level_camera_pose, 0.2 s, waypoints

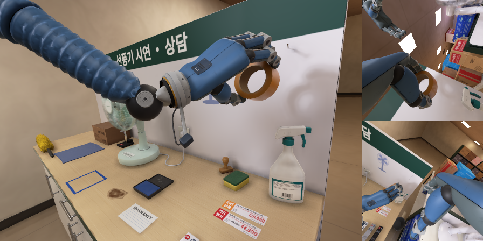R 220 -272 266, 0 100 0, 69 0 72, 154, tips 26 -17 196, 37 167 199, 7 168 200, -22 168 194. L 204 26 504, 73 28 63, -55 78 29, 97, tips 26 -14 198, 37 -136 200, 7 -138 200, -22 -132 194. Camera 452, -2 24 97, 100 9 0
R555432317500600500569500572154t500500500i500500500m500500500r500500500 L551507376573528563445578529097t500500500i500500500m500500500r500500500

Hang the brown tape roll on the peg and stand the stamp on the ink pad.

R555432316 L560495373571508570458585533082t500483500i499509500m500507499
